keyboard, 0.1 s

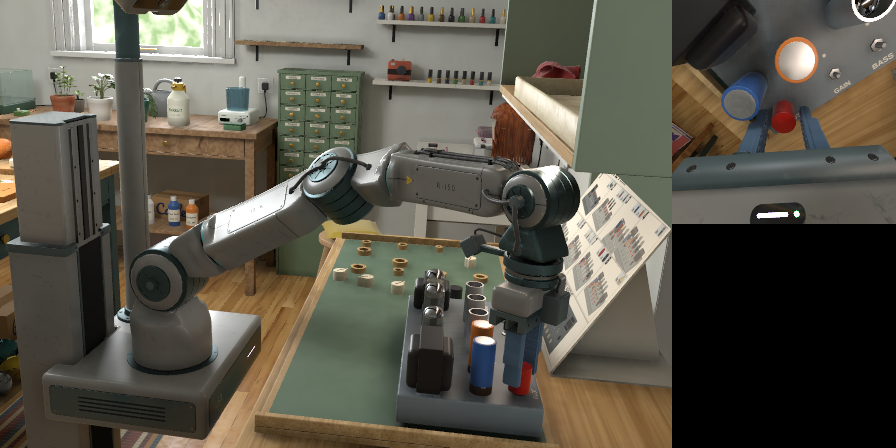R 248 412 798, 0 100 0, 65 0 76, 36. Base. Camera 496, 1 28 96, 100 -4 0

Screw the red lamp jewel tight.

> s1 z5
